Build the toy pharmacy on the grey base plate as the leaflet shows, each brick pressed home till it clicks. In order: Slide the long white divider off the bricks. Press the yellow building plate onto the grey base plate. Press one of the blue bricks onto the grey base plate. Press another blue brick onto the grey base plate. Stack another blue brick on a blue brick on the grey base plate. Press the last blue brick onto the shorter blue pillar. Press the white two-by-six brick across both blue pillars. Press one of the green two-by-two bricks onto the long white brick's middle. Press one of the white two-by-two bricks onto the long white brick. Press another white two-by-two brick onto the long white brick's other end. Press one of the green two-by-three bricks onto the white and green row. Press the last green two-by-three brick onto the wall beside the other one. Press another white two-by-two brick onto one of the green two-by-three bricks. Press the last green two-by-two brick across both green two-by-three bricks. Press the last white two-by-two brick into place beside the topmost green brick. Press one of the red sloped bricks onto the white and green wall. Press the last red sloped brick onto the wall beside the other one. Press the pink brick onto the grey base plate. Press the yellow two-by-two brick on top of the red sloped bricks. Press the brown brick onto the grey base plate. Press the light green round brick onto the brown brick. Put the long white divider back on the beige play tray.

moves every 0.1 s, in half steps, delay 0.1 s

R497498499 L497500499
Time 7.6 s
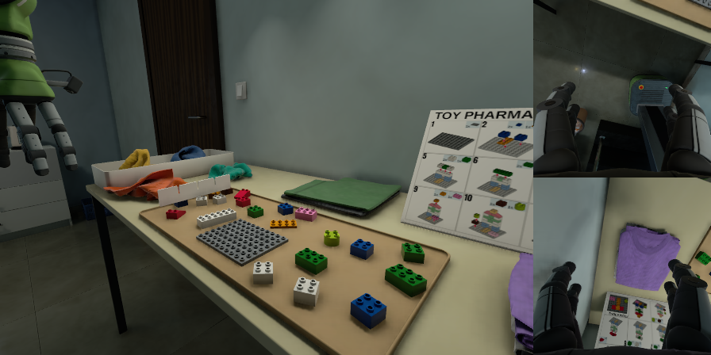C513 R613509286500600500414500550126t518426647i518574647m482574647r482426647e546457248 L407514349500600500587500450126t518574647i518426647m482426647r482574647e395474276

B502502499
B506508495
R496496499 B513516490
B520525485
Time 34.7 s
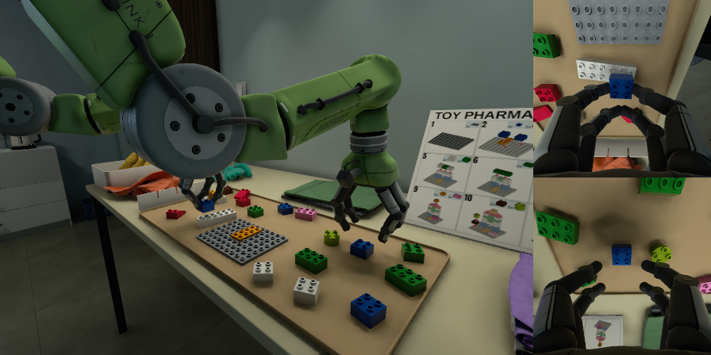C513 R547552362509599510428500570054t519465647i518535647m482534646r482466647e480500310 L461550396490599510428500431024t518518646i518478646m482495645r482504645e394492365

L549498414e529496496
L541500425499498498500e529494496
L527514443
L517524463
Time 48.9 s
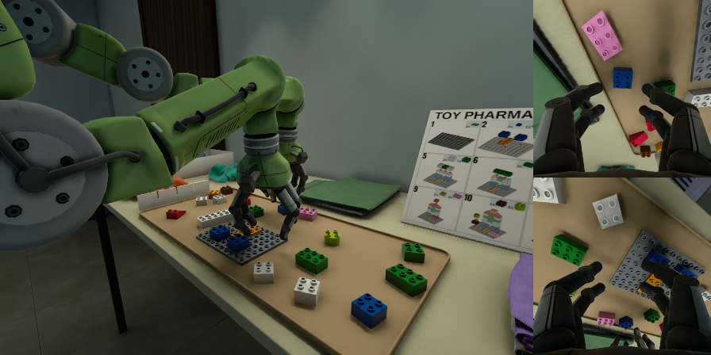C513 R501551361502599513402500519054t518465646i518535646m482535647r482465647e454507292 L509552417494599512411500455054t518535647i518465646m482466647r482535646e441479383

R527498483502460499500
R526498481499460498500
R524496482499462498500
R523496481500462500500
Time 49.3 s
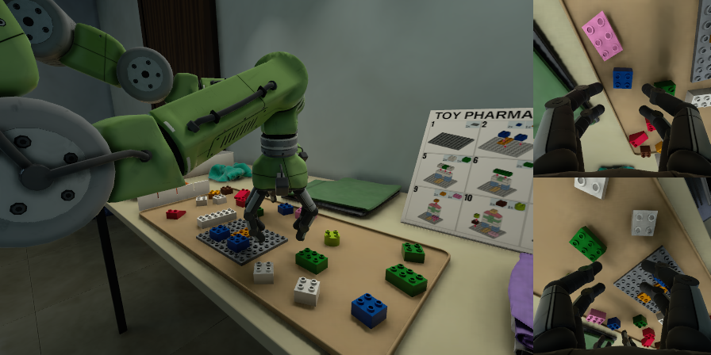C513 R506551357499599514400500490054t518465646i518535646m482535647r482465647e456506294 L509552417494599512411500455054t518535647i518465646m482466647r482535646e441479383

R522498479500460500500
R522498479499460498500
R522498479499460498500
R522498479500460500500
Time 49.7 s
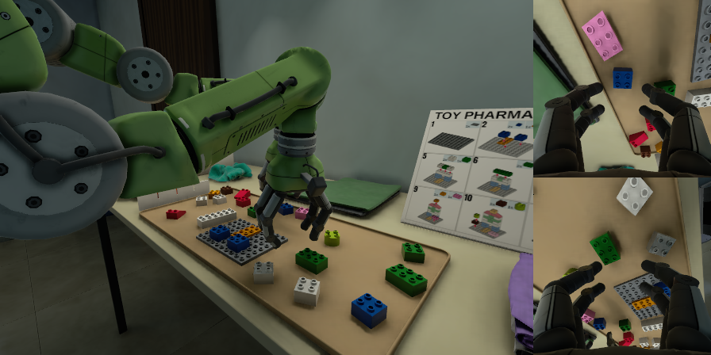C513 R511550353495599513407500463054t518465646i518535646m482535647r482465647e459505295 L509552417494599512411500455054t518535647i518465646m482466647r482535646e441479383

R521496477500460500500
R521498477499460498500
R518498477499460498500
R516498478500460500500
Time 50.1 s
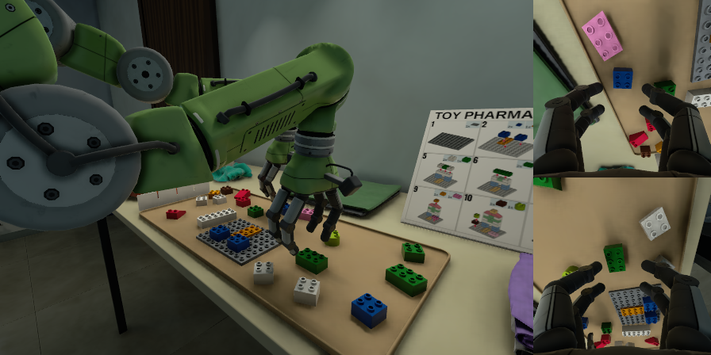C513 R516550348491599511422500438054t518465646i518535646m482535647r482465647e461504296 L509552417494599512411500455054t518535647i518465646m482466647r482535646e441479383

R517496475500460500500
R517496475500460500500
R515498474499460498500
R514498475499460498500
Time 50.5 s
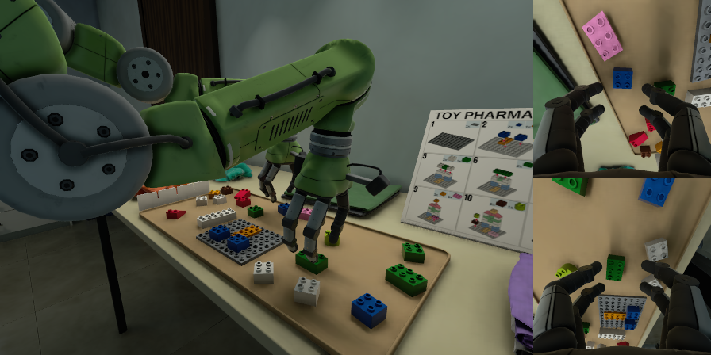C513 R520550343488599508443500418054t518465646i518535646m482535647r482465647e464503297 L509552417494599512411500455054t518535647i518465646m482466647r482535646e441479383

R513498473500460500500
R513496473500460500500
R514496472500460500500
R511496472500460500500
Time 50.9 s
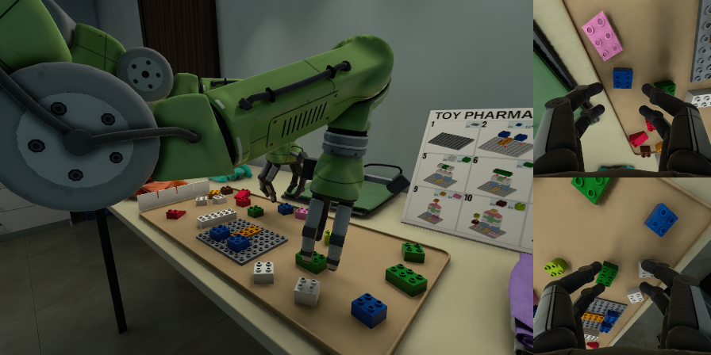C513 R523549338487599504469500405054t518465646i518535646m482535647r482465647e466501297 L509552417494599512411500455054t518535647i518465646m482466647r482535646e441479383

R510498470500460500500
R510498470499460498500
R510498470499460498500
R507496470500460500500
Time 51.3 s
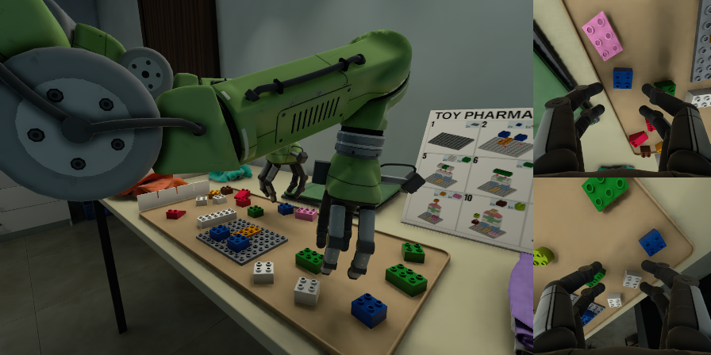C513 R526549332486599500497500400054t518465646i518535646m482535647r482465647e467499296 L509552417494599512411500455054t518535647i518465646m482466647r482535646e441479383

R507496470500460500500
R507496470500460500500
R506498468499460498500e499500496 Le503496500
R503498468499462498500e496498495
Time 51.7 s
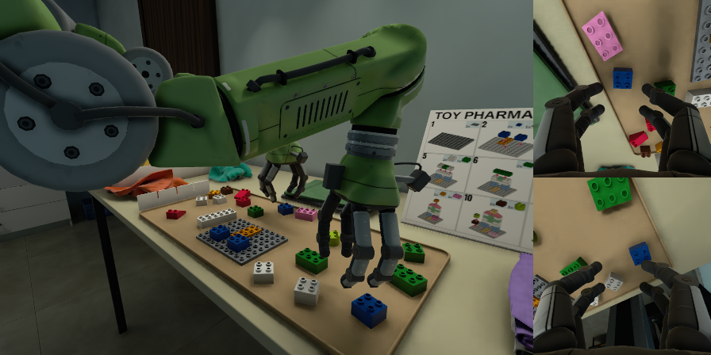C513 R527549325486599496526500403054t518465646i518535646m482535647r482465647e466498295 L509552417494599512411500455054t518535647i518465646m482466647r482535646e441479383

R505498469500464500500e496490495 L497498500
R503504473500468500500e496486495 Le504500502
R502510479500474500500e495488496 Le501508502
R499512486500484500500e496496498
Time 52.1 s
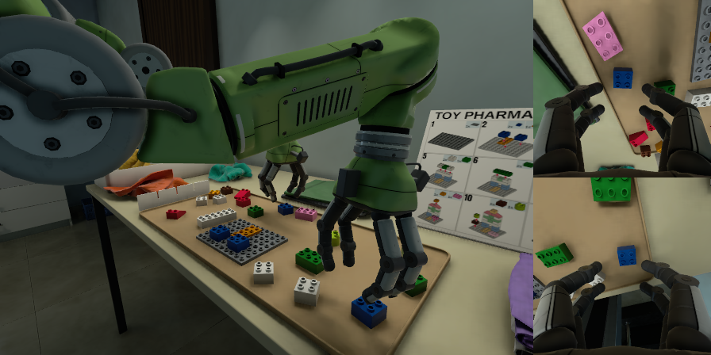C513 R529550319487599493549500413054t518465646i518535646m482535647r482465647e465495294 L509552417494599512411500455054t518535647i518465646m482466647r482535646e441479383

R498510491500490500500e499500498
Re499504498
R499502498
hold
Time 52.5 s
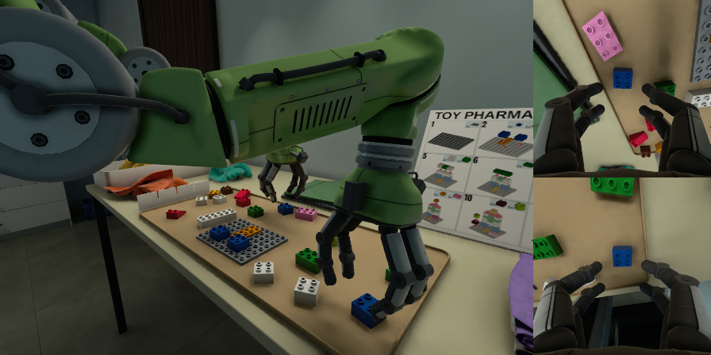C513 R529552317488599492555500416054t518465646i518535646m482535647r482465647e465496294 L509552417494599512411500455054t518535647i518465646m482466647r482535646e441479383

hold
L497512500t500497500i500503500m500503500r500497500
L497526500500502500500t500494500i500505500m500505500r500495500
L497530500m500505500
